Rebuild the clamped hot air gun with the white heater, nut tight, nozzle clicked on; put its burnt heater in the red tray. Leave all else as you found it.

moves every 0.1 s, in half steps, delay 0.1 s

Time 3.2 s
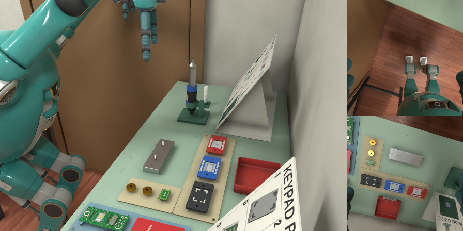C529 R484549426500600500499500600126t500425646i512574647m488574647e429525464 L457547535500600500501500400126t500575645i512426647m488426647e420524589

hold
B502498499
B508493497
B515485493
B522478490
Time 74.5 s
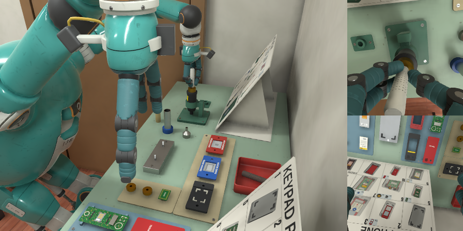C529 R488549327500600500509500600126t500425646i512574647m488574647e455521387 L516602491504600507453508412004t500510644i512490646m488489646e474545550

hold
L500502500
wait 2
Lt500494498i500505498m500506498
Lt500501500i500501500m500501500
Lt500502500i500498500m500499500
L500500500500502500500t500503500i500497500m500497500
L500490500t500503500i500496500m500496500
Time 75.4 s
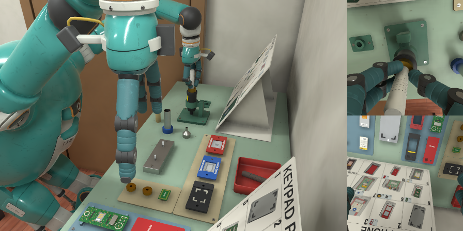C529 R488549327500600500509500600126t500425646i512574647m488574647e455521387 L516603491504600507453508412007t500512644i512489646m488487646e474545550

L500476500t500508500i500490500m500492500
L500454500t500514501i500484500m500485500e492476494
L500436500t500513501m500488500
L498426500
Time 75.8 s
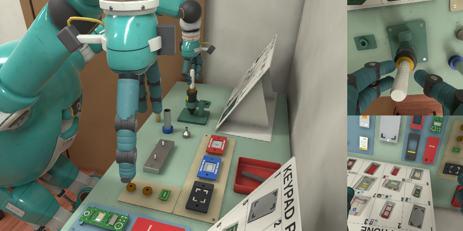C529 R488549327500600500509500600126t500425646i512574647m488574647e455521387 L516593491504600507452508413033t500525645i512475646m488475646e473541549

L494428498
L472448494498500502500
L446476488t500501500
L422500484498498502500e478486522
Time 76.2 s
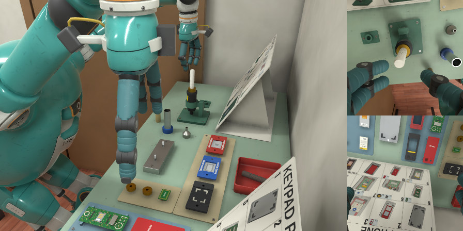C529 R488549327500600500509500600126t500425646i512574647m488574647e455521387 L512583490503600506452507413039t500528645i512472646m488472646e471538548

L408516480496498502500
L408538480496500502500
L420558484496500502500
L438578488496500504500
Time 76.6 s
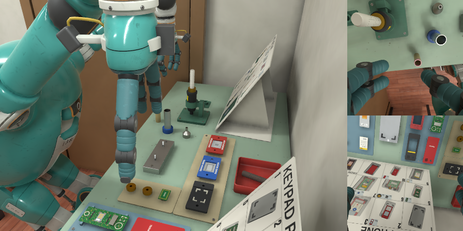C529 R488549327500600500509500600126t500425646i512574647m488574647e455521387 L493588486503600504452505412040t500529645i512472646m488472646e467536553

L456592490496500504500
L474592494496498504500e510526510
L484582496496498502500
L492562498496500502500
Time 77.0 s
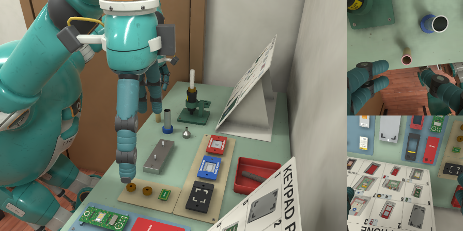C529 R488549327500600500509500600126t500425646i512574647m488574647e455521387 L484607484500600502453502412040t500529645i512472646m488472646e469542556

L498544500
L500520502
L500506500
hold
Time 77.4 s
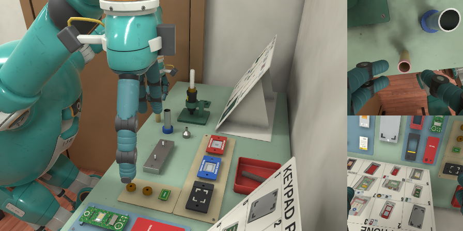C529 R488549327500600500509500600126t500425646i512574647m488574647e455521387 L483614484500600500453500412040t500529645i512472646m488472646e470545556

hold
L500518498t500496500i500503500m500504500
L500538498t500495500i500504500
L500544498t500495500m500504500
L500538498t500495500i500504500m500504500
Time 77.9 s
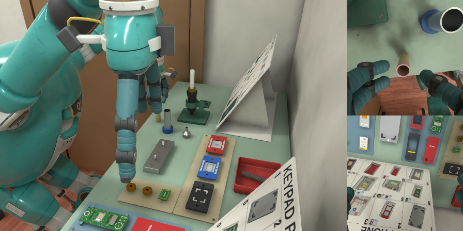C529 R488549327500600500509500600126t500425646i512574647m488574647e455521387 L483618484500600500453500412035t500526645i512474646m488474646e472547556

L500524500t500495500i500504500m500504500
Lt500495500m500504500
Lt500495500i500504500m500504500
Lt500495500m500504500
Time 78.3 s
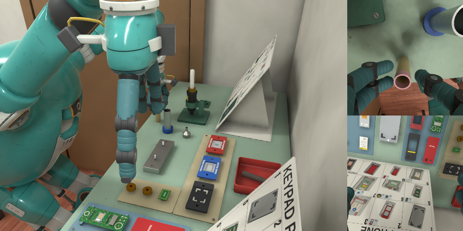C529 R488549327500600500509500600126t500425646i512574647m488574647e455521387 L484624483500600500453500412025t500520645i512478646m488479646e473549555

Lt500495500i500504500m500504500
Lt500495500m500504500
Lt500495500i500504500m500504500
Lt500495500m500504500
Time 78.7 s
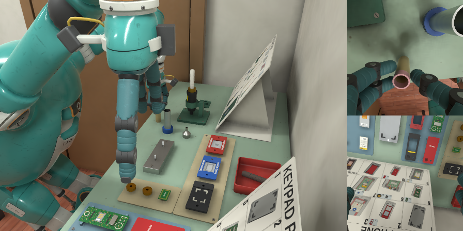C529 R488549327500600500509500600126t500425646i512574647m488574647e455521387 L483624483500600500453500412015t500514645i512482646m488483646e473549555

L500498500t500501500i500504501m500499500
L500484500t500499499i500499500m500501499
L500464500t500494497i500502499m500504498e490480502
L500436500t500490496i500504498m500507498e482466504
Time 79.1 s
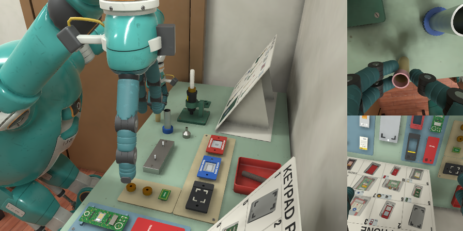C529 R488549327500600500509500600126t500425646i512574647m488574647e455521387 L483622483500600500453500412013t500514646i512484647m488483647e473549556

L502414502
L508398502t500493497i500505498
L512392502t500494498
L518392504t500493498i500506498m500508498
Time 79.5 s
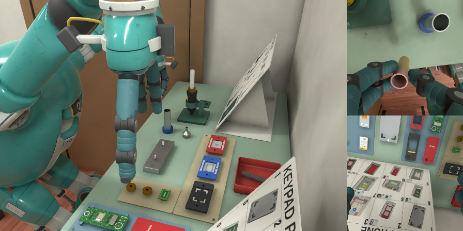C529 R488549327500600500509500600126t500425646i512574647m488574647e455521387 L484605484500600500453500412010t500511645i512484646m488484646e468542557

L526394506t500492497i500507498m500508497
L536398510t500490496m500509497e490468482
L548404512e494470478
L566418516m500508497e502480474
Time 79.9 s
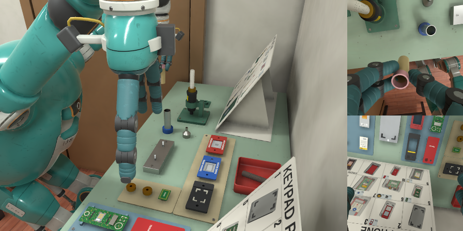C529 R488549327500600500509500600126t500425646i512574647m488574647e455521387 L490582485500600500453500412009t500511645i512484646m488485646e466535555

L582434520
L588462522
L584484520
L562504514
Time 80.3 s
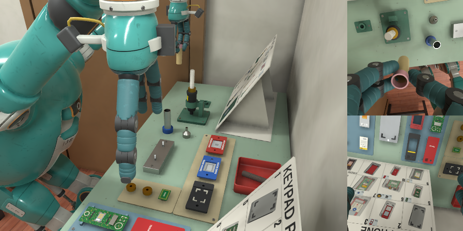C529 R488549327500600500509500600126t500425646i512574647m488574647e455521387 L506568489499600500453499412009t500511645i512484646m488485646e468533548

L538514508
L518512504
hold
hold
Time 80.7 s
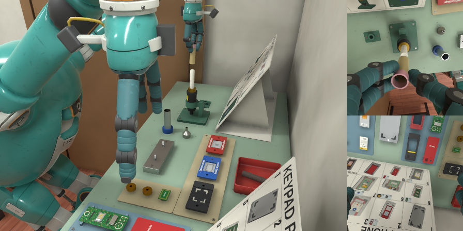C529 R488549327500600500509500600126t500425646i512574647m488574647e455521387 L516569491499600500453500412009t500511645i512484646m488485646e470535545

hold
L498514498504500496500
L498528496508498496500
L498532496508498498500
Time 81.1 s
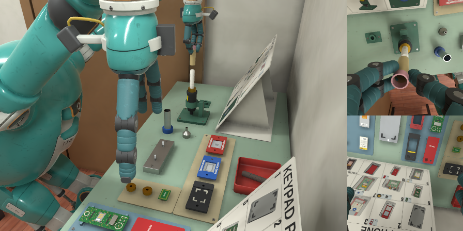C529 R488549327500600500509500600126t500425646i512574647m488574647e455521387 L516571491501600502453503412009t500511645i512484646m488485646e470535545

L500526496504500498500
L500520498e498500504
L500516500
L498510500
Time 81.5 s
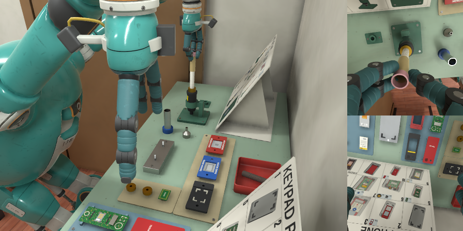C529 R488549327500600500509500600126t500425646i512574647m488574647e455521387 L516576490503600505453505412009t500511645i512484646m488485646e471536546

hold
hold
hold
L500512500
L502528500
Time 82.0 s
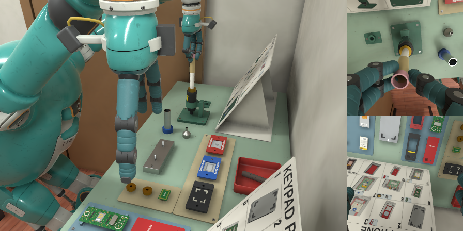C529 R488549327500600500509500600126t500425646i512574647m488574647e455521387 L515577490503600505453505412009t500511645i512484646m488485646e471536546

L502544500
L500552500
L500552500
L500542500
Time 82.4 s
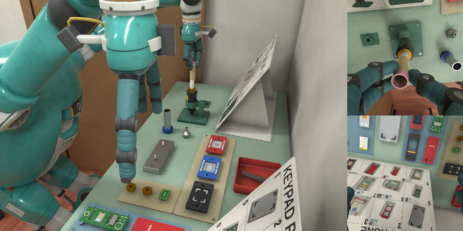C529 R488549327500600500509500600126t500425646i512574647m488574647e455521387 L515586490502600505453505412009t500511645i512484646m488485646e472539548

L500530500
L500518500
hold
L500502500
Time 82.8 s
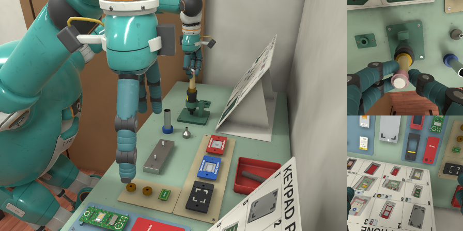C529 R488549327500600500509500600126t500425646i512574647m488574647e455521387 L515593490502600505453505412009t500511645i512484646m488485646e473542549

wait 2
Lt500496498i500504499m500504499
L500500500500502500500t500501500i500501500m500501500
Lt500502500i500498500m500499500
L500500500t500502500i500497500m500497500
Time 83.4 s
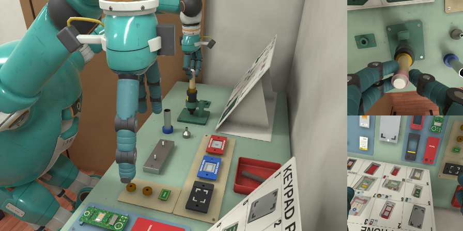C529 R488549327500600500509500600126t500425646i512574647m488574647e455521387 L515593491503600505453505412011t500512645i512484646m488484647e473542549

L500492500t500503500i500496500m500496500
L500478500t500511500i500491500m500491500
L500460498t500518500i500484500m500484500e494480490
L496450496t500517500e492474488
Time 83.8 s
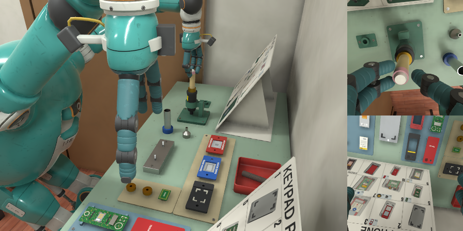C529 R488549327500600500509500600126t500425646i512574647m488574647e455521387 L515590491503600505453505412024t500519646i512478646m488478647e473542549

L482458482i500492500m500492500
L466476464t500505500m500497500
L452494446498500502500
L442508434t500501500
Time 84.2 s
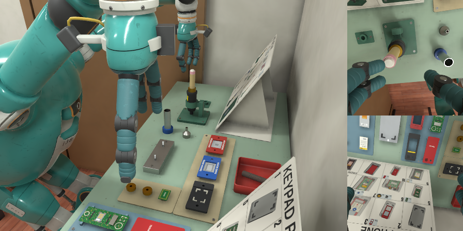C529 R488549327500600500509500600126t500425646i512574647m488574647e455521387 L510582485503600504453505412049t500533646i512467646m488467647e471537546

L438526432496500502500
L442544436
L454566448496498502500e512508480
L464580460
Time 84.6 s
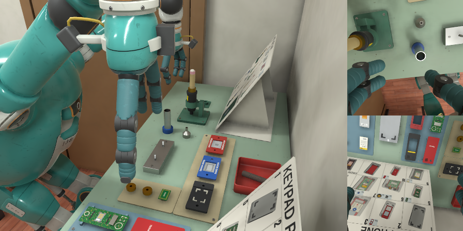C529 R488549327500600500509500600126t500425646i512574647m488574647e455521387 L498589471502600502453503412050t500534646i512467646m488467647e473537541

L478582474496500502500
L488576486
L496558496
L498538498498500500500
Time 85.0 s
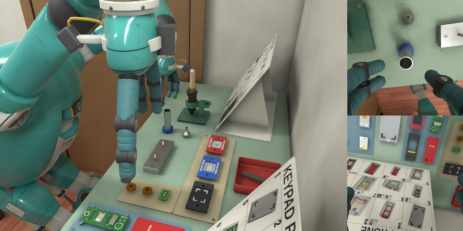C529 R488549327500600500509500600126t500425646i512574647m488574647e455521387 L493606466500600501453501412050t500534646i512467646m488467647e477541538

L500518500
L500506500
hold
hold
L500518500t500496500i500504500m500504500
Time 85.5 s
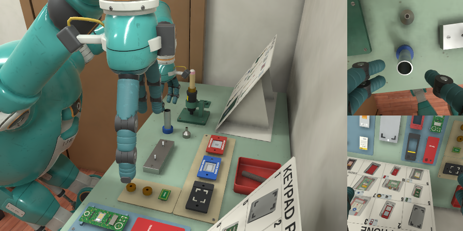C529 R488549327500600500509500600126t500425646i512574647m488574647e455521387 L493610466501600500453500412050t500534646i512467646m488467647e478544539

L498542498t500495500m500505500e508514496
L498568498500500502500t500495500i500505500m500505500e512522494
L500580498t500495500i500505500m500505500
L500572500t500495500i500505500m500505500
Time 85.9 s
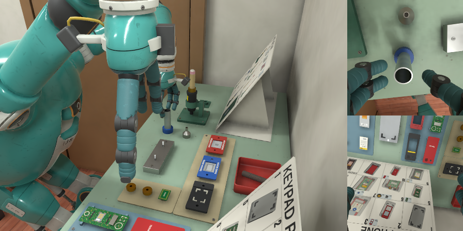C529 R488549327500600500509500600126t500425646i512574647m488574647e455521387 L493618466500600500453500412042t500530646i512470646m488471647e480546538

L500550500t500495500i500505500m500505500
L500524500t500495500i500504500m500505500
Lt500495500i500504500m500505500
L498500500t500495500i500504500m500505500
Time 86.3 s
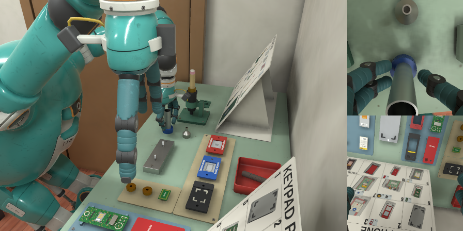C529 R488549327500600500509500600126t500425646i512574647m488574647e455521387 L493629466500600500453500412030t500524646i512476646m488477647e482552537

Lt500495500i500504500m500505500
L500500500t500495500i500504500m500505500
Lt500495500i500504500m500505500
Lt500495500i500504500m500505500
